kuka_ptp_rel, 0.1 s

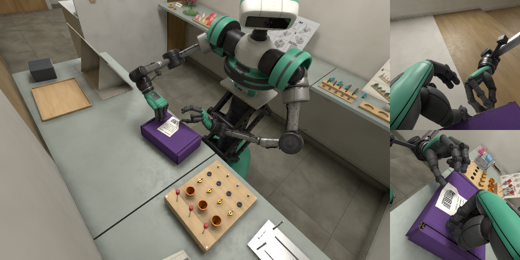R joints 57 33 -41 82 95 -88 -67, 508 -98 901, -1 14 -99, -20 97 14, 0, tips 12 41 121, 21 48 125, 3 49 124, -12 51 122, -28 53 109. L joints 37 41 -83 108 72 62 -43, 436 -23 929, 83 -56 -6, -5 3 -100, 44, tips 15 -17 124, 24 -76 125, 6 -77 125, -10 -40 66, -21 -39 59. Torso joints 238. Base. Camera 896 490 1574, -50 -47 -73, -76 65 11

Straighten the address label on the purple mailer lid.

L: PTP_REL {A1 -0.12, A2 0.67, A3 0.58, A4 1.48, A5 2.24, A6 -1.89, A7 -1.55}
L: GRIP(44.6)
